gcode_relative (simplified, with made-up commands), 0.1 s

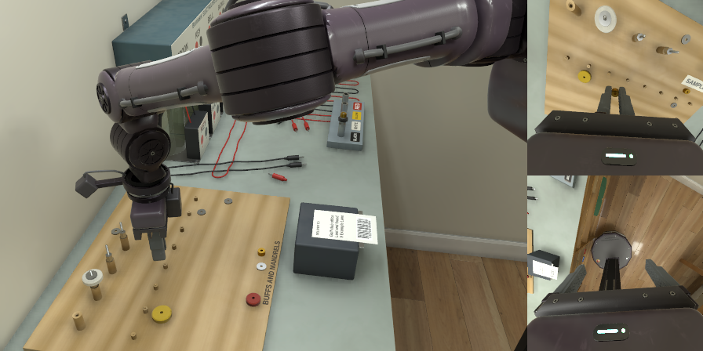R 300 -66 323, 0 0 -100, 0 -100 0, 110. L 209 620 88, 0 -1 -100, 98 -18 1, 13. Base. Camera -377 631 635, 78 -25 -58, -30 -95 1

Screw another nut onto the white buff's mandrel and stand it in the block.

T2 G91 G1 X-0.6 Y22.5 Z2.4 A0.0 B-0.1 C2.9 S0.2
